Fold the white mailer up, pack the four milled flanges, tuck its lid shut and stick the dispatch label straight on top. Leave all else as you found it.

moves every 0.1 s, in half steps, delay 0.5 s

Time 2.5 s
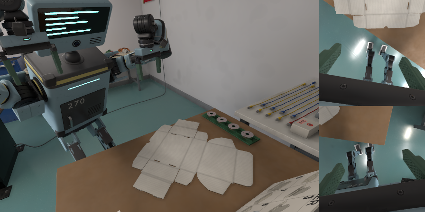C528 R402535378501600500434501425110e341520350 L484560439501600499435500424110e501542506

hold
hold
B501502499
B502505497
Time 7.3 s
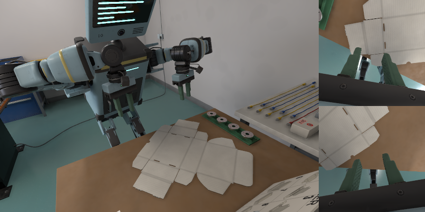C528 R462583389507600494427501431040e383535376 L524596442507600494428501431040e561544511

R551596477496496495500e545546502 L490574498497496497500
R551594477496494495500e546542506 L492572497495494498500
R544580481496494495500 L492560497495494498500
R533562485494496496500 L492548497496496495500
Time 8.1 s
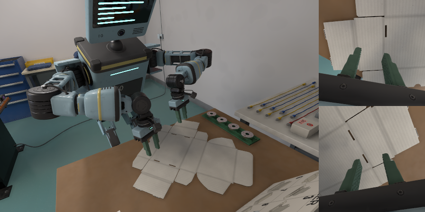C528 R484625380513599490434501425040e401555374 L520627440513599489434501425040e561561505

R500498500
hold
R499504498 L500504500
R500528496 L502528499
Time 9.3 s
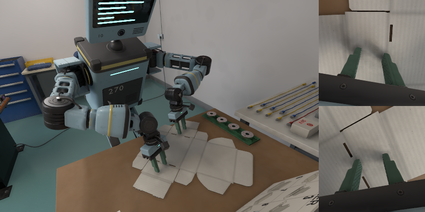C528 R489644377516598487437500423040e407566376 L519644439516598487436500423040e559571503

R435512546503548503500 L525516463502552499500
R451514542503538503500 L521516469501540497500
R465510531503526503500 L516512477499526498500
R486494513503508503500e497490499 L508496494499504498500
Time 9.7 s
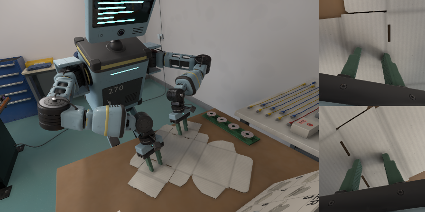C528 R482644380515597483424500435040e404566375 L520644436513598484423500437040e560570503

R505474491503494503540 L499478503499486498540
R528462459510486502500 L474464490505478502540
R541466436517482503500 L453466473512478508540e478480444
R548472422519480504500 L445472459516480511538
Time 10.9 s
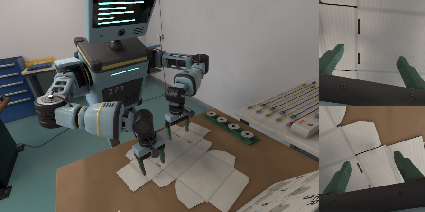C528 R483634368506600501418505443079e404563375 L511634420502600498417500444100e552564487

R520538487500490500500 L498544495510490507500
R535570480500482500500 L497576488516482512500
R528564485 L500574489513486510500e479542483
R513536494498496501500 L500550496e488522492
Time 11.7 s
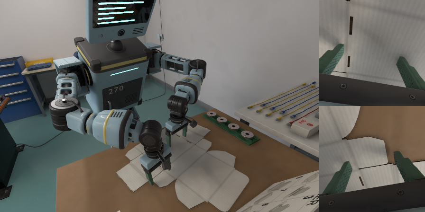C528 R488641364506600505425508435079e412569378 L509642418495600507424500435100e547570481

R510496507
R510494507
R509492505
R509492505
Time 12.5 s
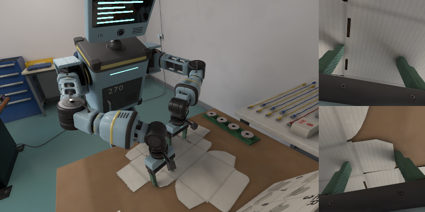C528 R491644366504600503426505433081e416571380 L509644417494600507425500434099e546571481

R513480510
R516480511
R516480512
R519478513505498498489
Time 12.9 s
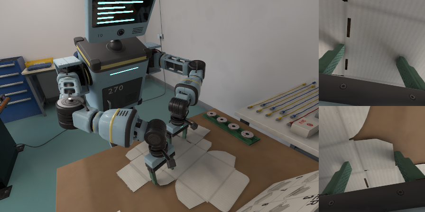C528 R491641366504600503426505433081e416570380 L509644417494600507425500434099e546571481

R520478515508498494500
R523478518510500489479
R524482520513500485500
R531490526516498482481
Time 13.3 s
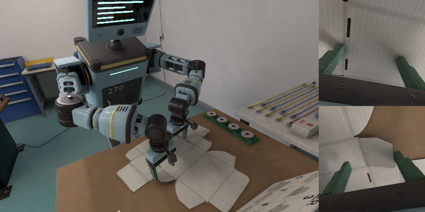C528 R492637367504600503425505434081e416567380 L509644417494600507425500434099e546571481

R534504527518498481500
R534518528518500481482
R534538527520500480500
R530554524520500480495
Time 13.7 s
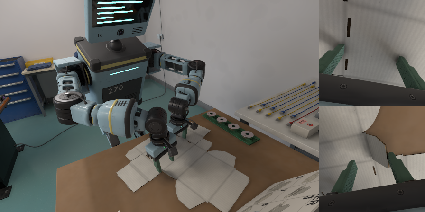C528 R495630369508599507426511434056e416565379 L509644417494600507425500434099e546571481

R526560519516500482500
R524548514512500488500
R515514509504500498500
R507472501493500505500e507470497
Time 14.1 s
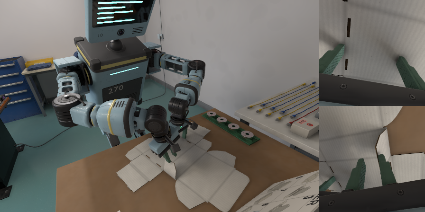C528 R502628375521596518429528435022e416567379 L509644417494600506425500434099e546571480

R501444497489500509500e506448493
R491438495490500513540
R462450504492500512540
R428468515493500510540
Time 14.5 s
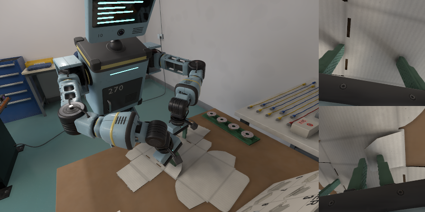C528 R506639379530591528432541439020e416576381 L509644417494600507425500434099e546571481

R407484522492500508540
R401492529494500507527
R401502533495500509500
R402510535495500509500
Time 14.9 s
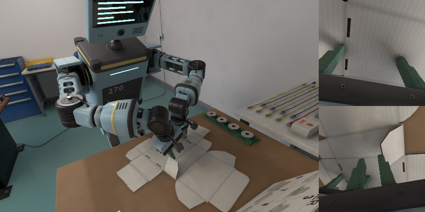C528 R505627380524595521430531436031e417568380 L509644417494600507425500434099e546572481

R405518538495500509500e424490492
R407526541495500509500e430494496
R418540547495500509500e445506498
R432556548495500509500e465516500
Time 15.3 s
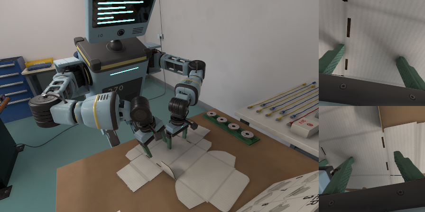C528 R484623386519597515428524435080e401563374 L509644417494600507425500434099e546572481

R454562535495500509500
R476560519495500509500
R490550507494500507500
R498540501496500506500
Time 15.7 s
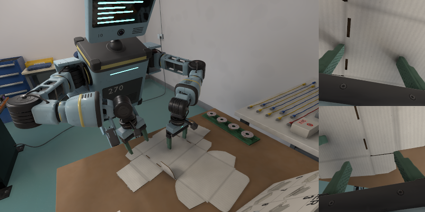C528 R464627395513599510427517434080e384561372 L509644417494600507425500434099e546571481

R502530499
R501526497499500503500
hold
hold
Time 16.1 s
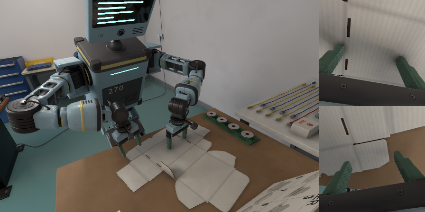C528 R455639402507600506426510433080e381565372 L509644417494600507425500434099e546572481

R508506503
R514502507
R517500510
R515500509
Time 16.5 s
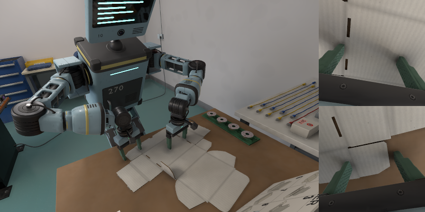C528 R454644402505600504426507433079e383568372 L509644417494600507425500434099e546572481

R509496505
R508490503
R508486503
R509484505
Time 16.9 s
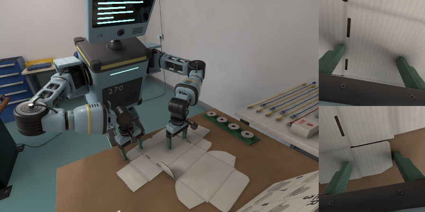C528 R456645404505600504426506433080e385568372 L509644417494600507425500434099e546572481

R509484505
R510482507
R512480508
R513480510
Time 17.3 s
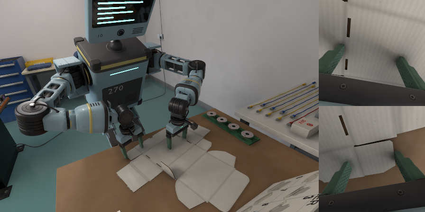C528 R456644404504600504426506433081e386568372 L509644417494600507425500434099e546572481

R516480511
R516478512503498497488
R519476513508498492500
R523478516512498488481
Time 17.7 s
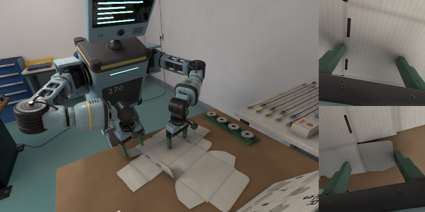C528 R457639405504600503426505433081e387566372 L509644417494600507425500434099e546572481

R523482518513500485500
R530490524517500484481e491502500
R534502527519500483500
R534518528520500480482
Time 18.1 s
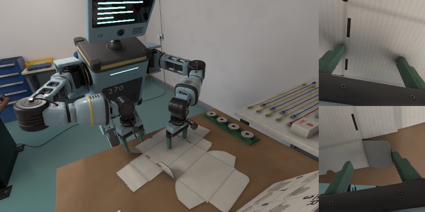C528 R458634406505600503426506433072e388564372 L509644417494600507425500434099e546572481

R534538527521500478500
R530554524521500478495
R526560519516500482500
R522548514510500489500
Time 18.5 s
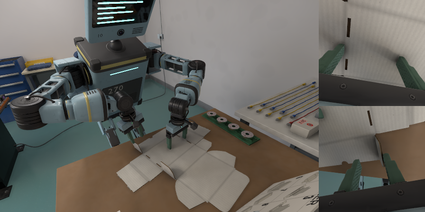C528 R463628410513598511427517434040e387562372 L509644417494600507425500434099e546572481

R515514509503500497500
R507472501495500504500
R503444497491500510500
R497438488489500514540e522446495
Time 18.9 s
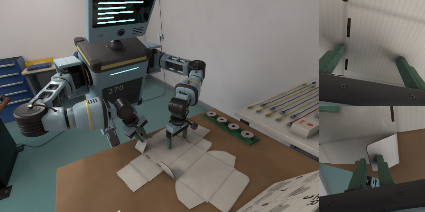C528 R469635416527593525431537438019e385570373 L509644417494600507425500434099e546572481

R497450458490500513540
R496470427493500510540
R491486410494500507540
R484496404494500507531
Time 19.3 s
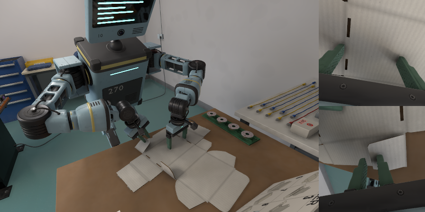C528 R471634418528593525431537438020e387573373 L509644417494600507425500434099e546572481

R477506403494500507500
R473514405494500507500
R472522407495500509500
R473528409495500509500e485498500
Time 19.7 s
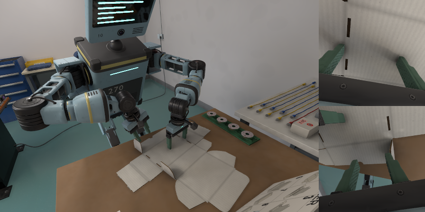C528 R470625408521596518429527435056e388564372 L509644417494600507425500434099e546571480

R475538413492500508500
R478546420492500506500
R483554442492500508500
R491554465494500507500
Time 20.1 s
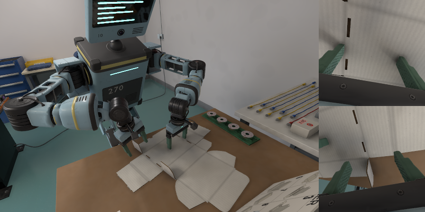C528 R465626388516598514428521434080e381563372 L509644417494600507425500434099e546571481

R499546483494500507500
R501536493494500507500
R503528497495500504500
R504524498
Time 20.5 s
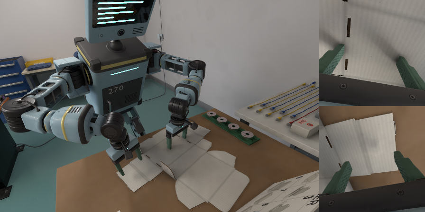C528 R459634370510599509427514433080e379564372 L509644417494600507425500434099e546572481

R503516497
hold
R501508497
hold
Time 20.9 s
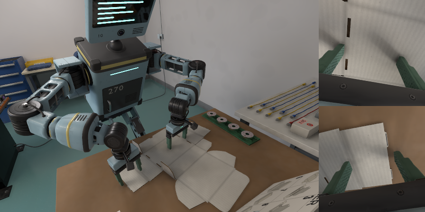C528 R458642367506600505426508433080e381568372 L509644417494600507425500434099e546572481

hold
R508504503
R514502507
R517502510
R514500507
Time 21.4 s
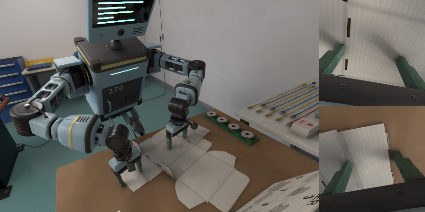C528 R458645367505600504426506433080e382569372 L509644417494600507425500434099e546572480

R511494504
R509488505
R509484505
R511482504
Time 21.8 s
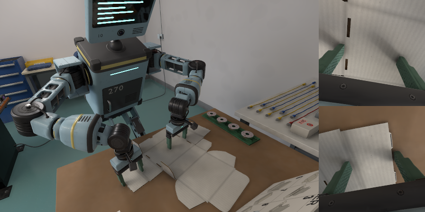C528 R460645369505600504426506433080e384569372 L509644417494600507425500434099e546572481

R511480506
R515476509503500497487
R515470509506500493500
R515468509510500489483e488484499
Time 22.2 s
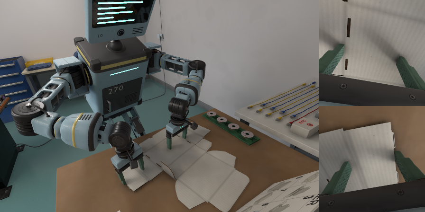C528 R460643369505600504426506433082e384568372 L509644417494600507425500434099e546572481

R523470518513498485500e487488499
R523474518515498485500
R502490499512498488500
R476514476509500491500
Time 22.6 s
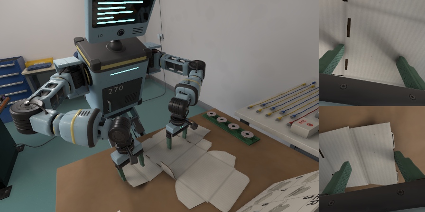C528 R461638369505600504426506433076e384566372 L509644417494600507425500434099e546572481

R471548469507500495500
R481568476506500493500
R502550495510500489500
R518510512514500483500
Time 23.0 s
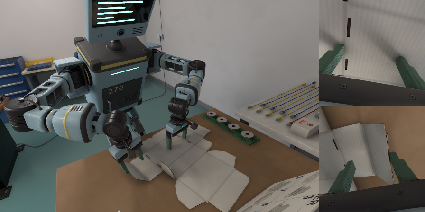C528 R463630371513599511427517434065e381563372 L509644417494600507425500434099e546572481

R529476520515500485500
R535464530512500488495
R545480537
R542508536502498499495
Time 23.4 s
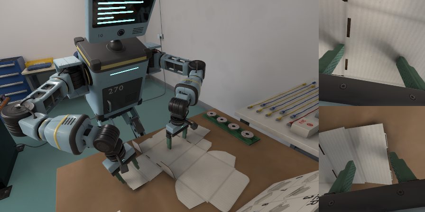C528 R458639367517597515428523434064e376568373 L509644417494600507425500434099e546572481

R534530527496498506500
R527540521493500510500e537502499
R527532521494500507500
R531520526
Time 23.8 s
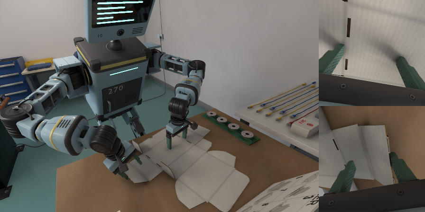C528 R462635371527593524431536438062e374570373 L509644417494600507425500434099e546572481

R523496516
R512482508502500499500
R516472511
R519468513
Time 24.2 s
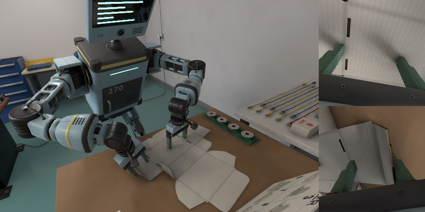C528 R468641376523595520429531436060e381571373 L509644417494600507425500434099e546572481

R523466518500500500500
R527466521498500501500
R533468525497500503500
R537472529496500506500
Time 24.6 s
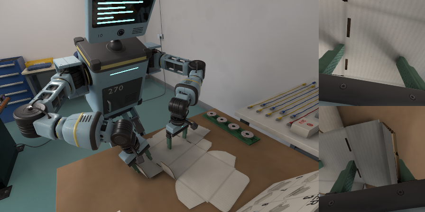C528 R471639379522595520429530436061e385570373 L509644417494600507425500434099e546572481

R543482533
R544492535501500502504
R540498531500500500500e540492506
R529502520
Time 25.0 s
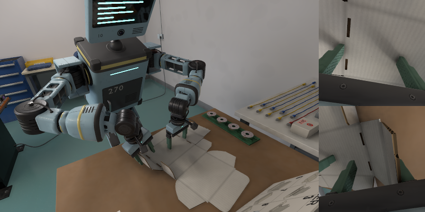C528 R475632382522596519429529436060e388567372 L509644417494600507425500434099e546572481

R495494489
R461484461
R442470443
R440458443 L502532504
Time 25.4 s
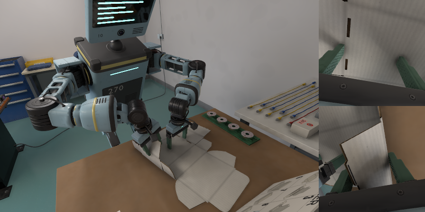C528 R484628391519597517428526435064e397565373 L509644417494600507425500434099e546572481

R456432454498500505500 L502514504
R477418473493498510536 L502494510503500501481
R523438503494498511500e539456505 L504478540498500501500
R563474529496500511500e585474510 L506466574493500499500
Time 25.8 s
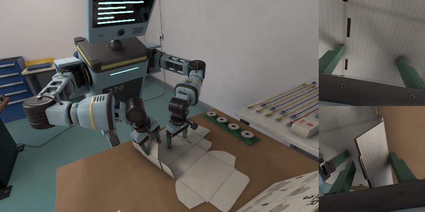C528 R480625388519597517428526435064e396563373 L509644417494600507425500434099e546572481

R582508542497500512500e604492517 L505466594493498499500
R585532543497500512500e607506525 L501474600493500499500
R579552539498500510500e598518529 L493488602493500499500
R569566537497500508500 L486506598493500499500
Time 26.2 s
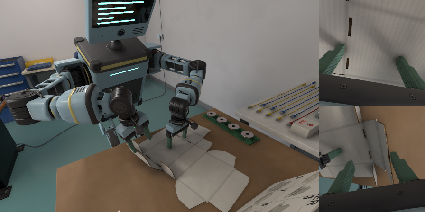C528 R473610379516598514428521434075e387557372 L509643419493599507425500434091e547571481

R563572533497500508500 L487526569493500499500
R558578533498500510500 L492538536494500501500
R548584529496500511500 L497538512e500516509
R536588526495498509500 L500528504e498508501
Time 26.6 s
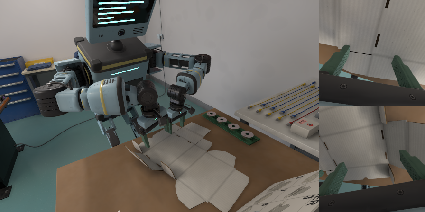C528 R490613388507599512426513434100e407554376 L510637439494600501425496434080e557567497

R521576517497498508500 L500514500
R510562509497500508500 L500508500500500500500
R505548502
R500542500
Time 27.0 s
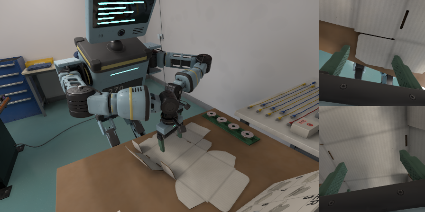C528 R502626395501599511426508434100e426561384 L508641451495600496425493434080e562570509

R499532498500500500500
hold
hold
L493504494
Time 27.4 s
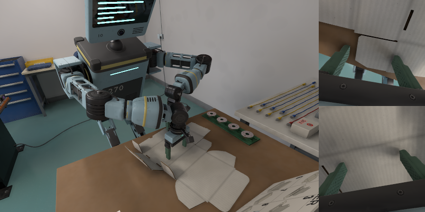C528 R507644399493599508426500433100e436570392 L508644452495600496425494434080e561570509

L488502488
L486502484
L489500485
L495496489
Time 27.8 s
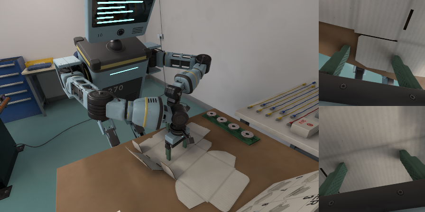C528 R507645399493600507426500433100e437571394 L508644452496600496425494434080e561570509

L499490492
L499486492
L499484492498500501500
L498482490
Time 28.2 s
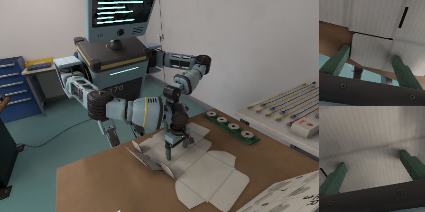C528 R507645399493600507426500433100e437571393 L506644450495600496425494434081e561571506

L496480491
L495480489
L492480488
L491478484
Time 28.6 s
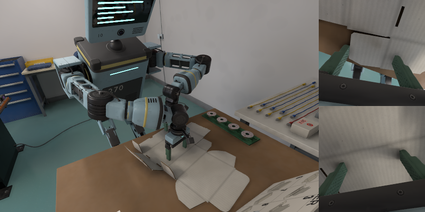C528 R508645399493600507426500433100e437571393 L505642450495600496426494434082e560570505

L488478483499500503488
L487476482494500507500
L487474480490500511480e502488505
L483478477487502515500
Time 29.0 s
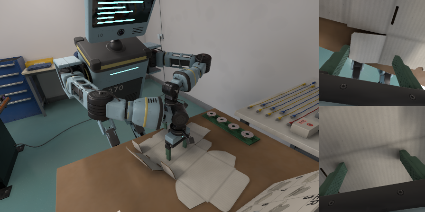C528 R508645399493600507426500433100e437571393 L504638449496600496426494433082e560568505

L476486471486502517481
L473500468484502518500
L469516465482502519482
L470540467481500522500
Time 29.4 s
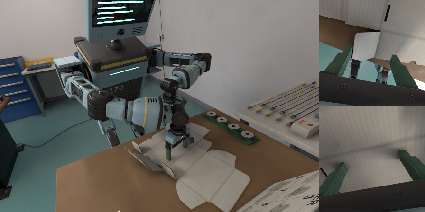C528 R508645398494600507426500432099e437571393 L502632447494600495426492433066e560566503

L474558470482500523495
L479566477485500520500
L482548479488500512500
L490516491498500501500e496506491
